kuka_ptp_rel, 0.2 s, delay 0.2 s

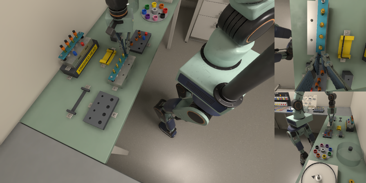R joints -72 27 -47 122 30 42 52, 368 209 942, 0 1 -100, 73 68 1, 7. Torso joints 376. Camera -26 465 1430, 35 -27 -90, -68 -73 -5

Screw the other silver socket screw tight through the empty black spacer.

PTP_REL {A1 -4.04, A2 3.39, A3 -5.76, A4 0.17, A5 5.83, A6 2.26, A7 19.02}
GRIP(0.3)
SET_torso({t1 1.4})
